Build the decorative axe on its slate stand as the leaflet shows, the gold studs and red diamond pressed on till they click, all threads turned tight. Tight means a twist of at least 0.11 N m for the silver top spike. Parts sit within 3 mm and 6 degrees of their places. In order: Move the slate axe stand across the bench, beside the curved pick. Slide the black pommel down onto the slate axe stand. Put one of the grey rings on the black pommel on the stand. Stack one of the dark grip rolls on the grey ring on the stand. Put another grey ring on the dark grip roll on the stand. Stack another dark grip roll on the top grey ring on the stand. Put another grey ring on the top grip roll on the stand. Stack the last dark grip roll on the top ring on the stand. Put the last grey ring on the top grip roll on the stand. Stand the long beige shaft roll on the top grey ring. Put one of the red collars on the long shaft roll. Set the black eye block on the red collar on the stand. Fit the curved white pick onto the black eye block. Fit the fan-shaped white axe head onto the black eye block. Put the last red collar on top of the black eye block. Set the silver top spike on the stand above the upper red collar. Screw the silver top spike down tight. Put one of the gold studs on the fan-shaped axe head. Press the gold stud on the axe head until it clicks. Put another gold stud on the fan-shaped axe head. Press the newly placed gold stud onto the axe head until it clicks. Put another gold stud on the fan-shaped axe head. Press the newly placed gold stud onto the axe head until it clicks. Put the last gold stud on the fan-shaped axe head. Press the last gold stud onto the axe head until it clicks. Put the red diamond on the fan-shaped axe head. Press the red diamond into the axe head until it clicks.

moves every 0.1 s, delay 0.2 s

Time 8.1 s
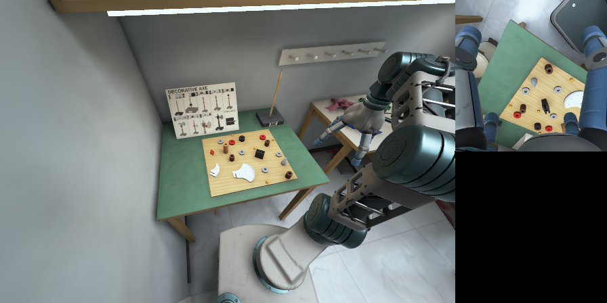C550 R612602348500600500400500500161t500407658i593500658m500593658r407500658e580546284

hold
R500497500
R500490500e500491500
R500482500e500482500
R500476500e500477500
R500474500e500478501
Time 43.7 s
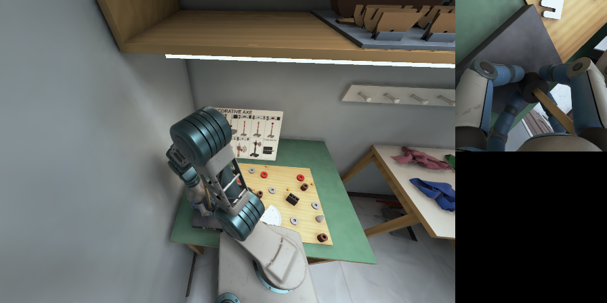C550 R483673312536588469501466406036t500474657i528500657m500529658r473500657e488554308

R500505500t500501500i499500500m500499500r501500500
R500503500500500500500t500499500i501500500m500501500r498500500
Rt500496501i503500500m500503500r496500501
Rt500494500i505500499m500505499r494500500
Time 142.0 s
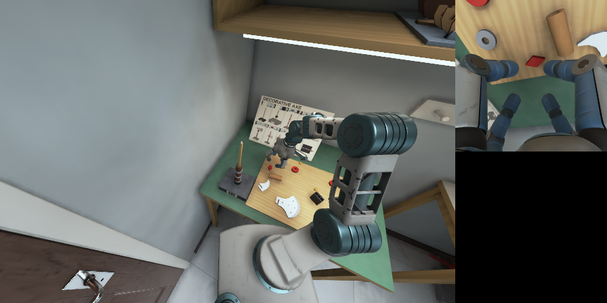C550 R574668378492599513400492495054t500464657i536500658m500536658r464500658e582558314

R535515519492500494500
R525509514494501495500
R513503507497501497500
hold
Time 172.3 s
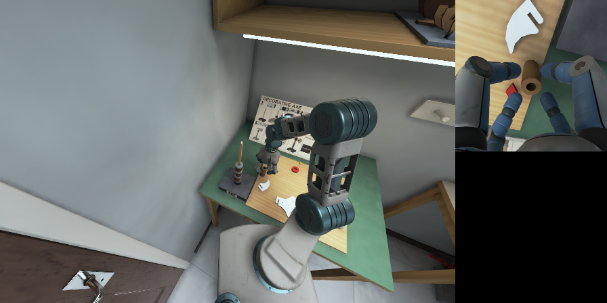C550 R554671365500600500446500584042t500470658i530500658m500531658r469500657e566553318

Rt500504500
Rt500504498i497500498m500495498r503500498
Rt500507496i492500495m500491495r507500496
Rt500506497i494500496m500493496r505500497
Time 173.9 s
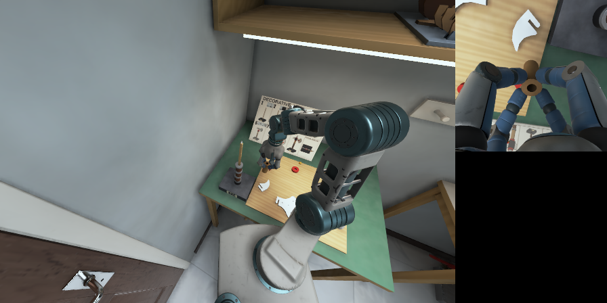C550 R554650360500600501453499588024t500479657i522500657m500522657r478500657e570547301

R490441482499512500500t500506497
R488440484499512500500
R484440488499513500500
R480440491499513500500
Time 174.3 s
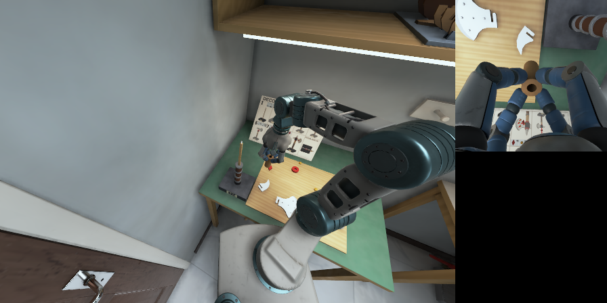C550 R550625353500600501468499595024t500480657i522500657m500522657r479500657e574546286

R478441492499514500500
R475442494499515500500
R471445497499517499500
R466448499499518499500
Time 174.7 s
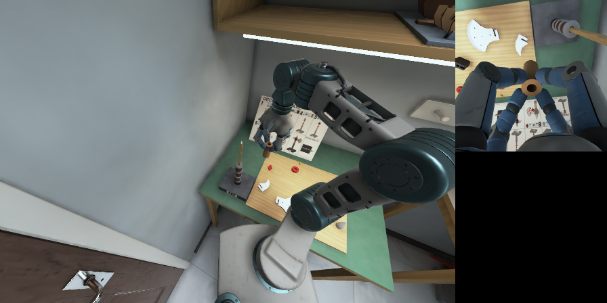C550 R541600349499600501488499599024t500480657i522500657m500522657r479500657e573547285

R460456501499519500500
R456466502499520500500
R459482503499519500500
R467495503499515500500
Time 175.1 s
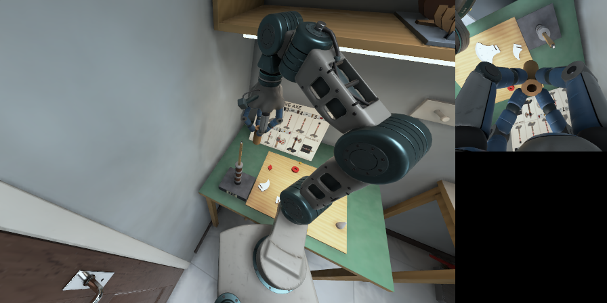C550 R526582349500600500515500599024t500480657i522500657m500522657r479500657e563546295

R480504502500509500500
R491507501500504500500t500506498i492500496m501490496
R497506500t500505498i493500497m501492496r505500498
R499502500t500504499i495500498m501493497r503500499
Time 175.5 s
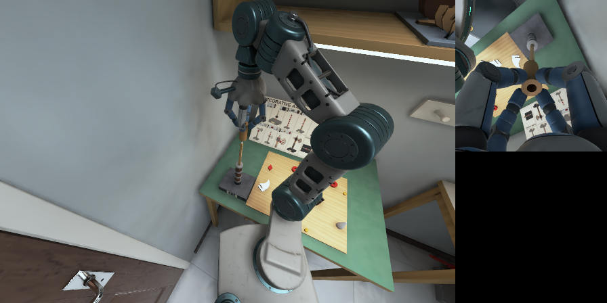C550 R517582350501600500530500595024t500480657i522500657m500522657r479500657e557546299

Rm501493497
Rm501493497
Rm501493497r504500498
R500501500
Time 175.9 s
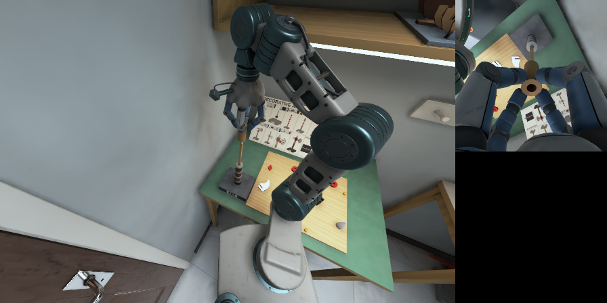C550 R516582350500600500530500595024t500479658i522500657m500522657r478500657e557546299

R501503500501500501500
R501506501
R501508500
R500510500
R500512500
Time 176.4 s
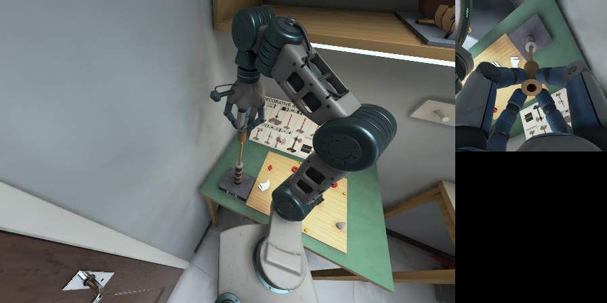C550 R516584350499600501530500595024t500479658i522500657m500522657r478500657e559546298

R501516500e507500499
R501521500e508500499
R501525500t500505498i494500497m501493497
R500527500i493500497m501492497r505499498
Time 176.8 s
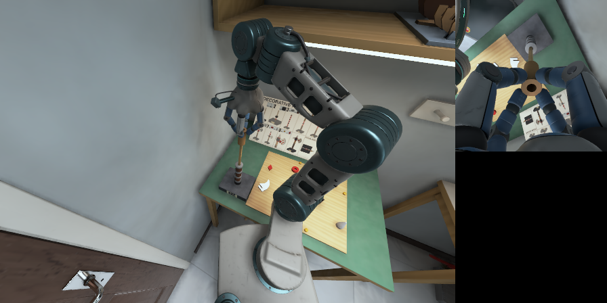C550 R517590350500600500530500595024t500479658i522500657m500522657r478500657e561546297

R499529500t500506497i492499496m501491496r506499497
R500530500m501491496
R500530500m501491496
R500529499m501490496
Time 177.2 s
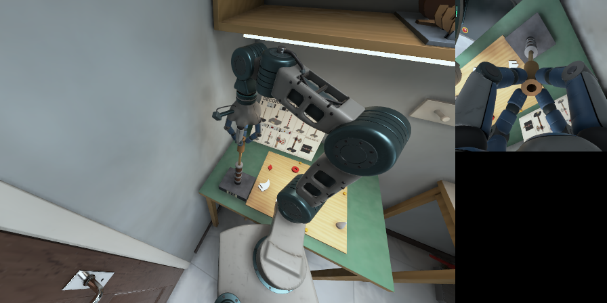C550 R516602350500600500530500595024t500480657i521500657m500522657r478500657e563546295

R500529499m501490496
R501529500
R501526500
R500521500
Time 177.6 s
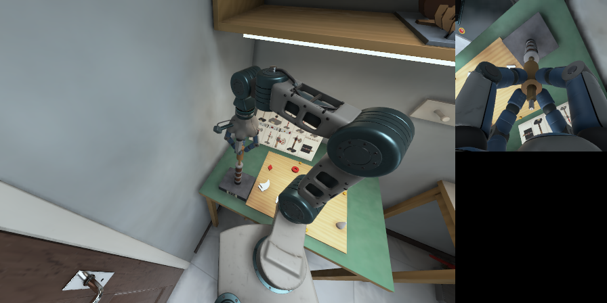C550 R516615350500600500530500595024t500480657i521500657m500522657r478500657e564546295

R500515500
R500509500
R500505500t500503499i496500498m501495498r503500499
Rt500501500i501500500m500501500r501500500
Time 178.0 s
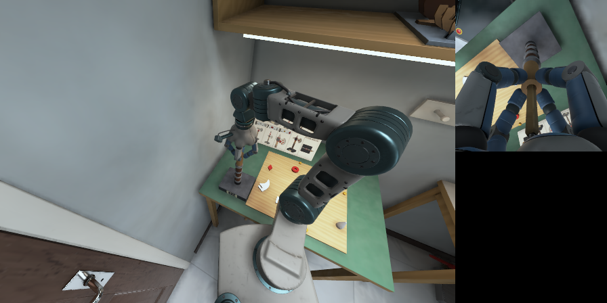C550 R517623350500600500530500595024t500480657i521500657m500522657r478500657e563546296

Rt500498500i502500500m500502500r498500500
Rt500496500i504500500m500504500r496500500
Rt500489500i510500500m500509500r489500500
Rt500489500
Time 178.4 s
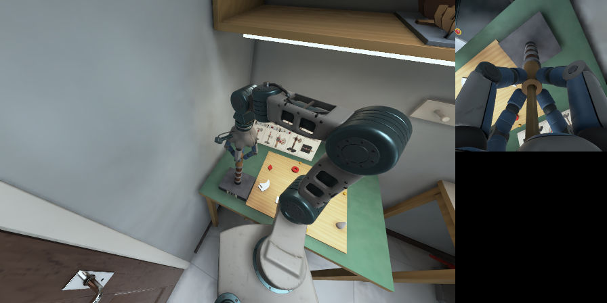C550 R517624350499600500530500595027t500478657i523500657m500524657r477500657e563546296

Rt500493500i506500500m500506500r494500500
hold
hold
Ri500500501
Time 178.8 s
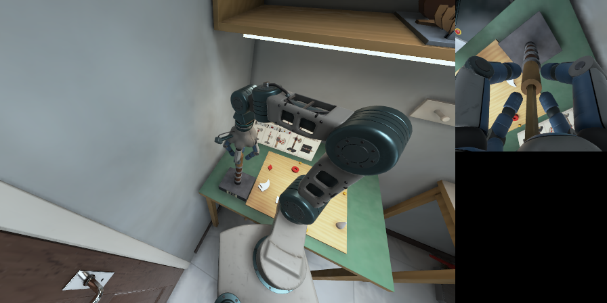C550 R517624350499600500530500595046t500468657i532500657m500532657r468500657e563546296

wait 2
R500488500
R500476500
R500464500
R501457499
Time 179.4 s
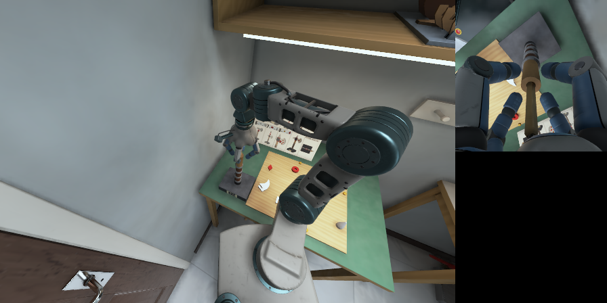C550 R516619350499600501530500595046t500468657i532500658m500532657r468500657e564546295

R502453497
R505452494499502499500t500495500i506500500m500505500r494500501
R513456486499506499500
R523462477499510500500
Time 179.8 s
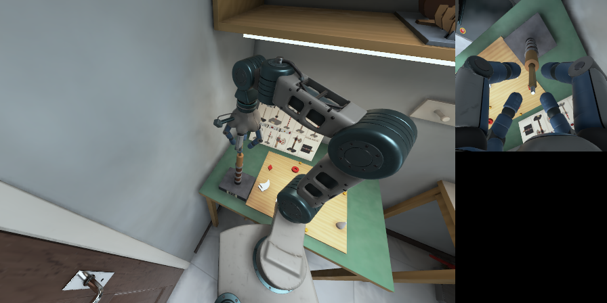C550 R518600349499600501531499595048t500467657i533500658m500533657r467500657e564546294

R536471470500514500500t500498500r498500500
R544481468500517500500m500501500
R551495472499519499500
R554508477498519499500
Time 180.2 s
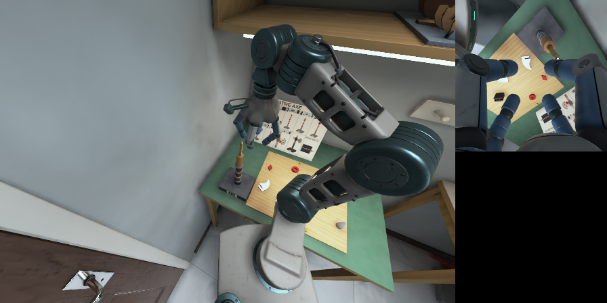C550 R531587338499600501548499588056t500462657i538500658m500537657r463500658e572548284

R555521485499519499500
R554530492499519499500
R551536498499518499500
R547539503500516500500
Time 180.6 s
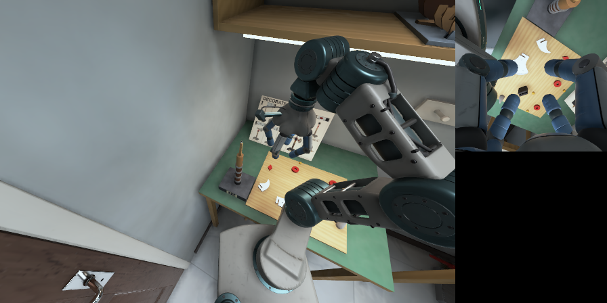C550 R553594331499600500570500571057t500462658i538500658m500538657r463500658e579552268

R543539507500514499500
R538537509500513499500
R537540512501512500500e491491503
R540543513501513500500
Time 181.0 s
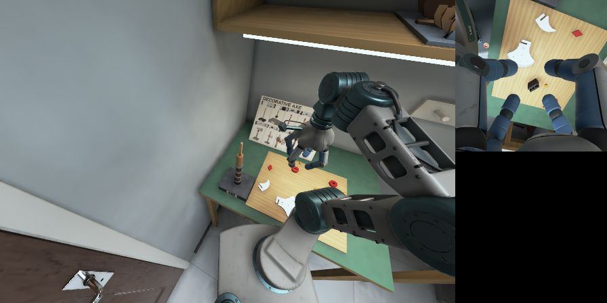C550 R571610333500600499584500555057t500462658i538500658m500538657r463500658e576552262

R542545515501513500500
R541546517500513499500
R542545517501512499500
R543544516501511499500
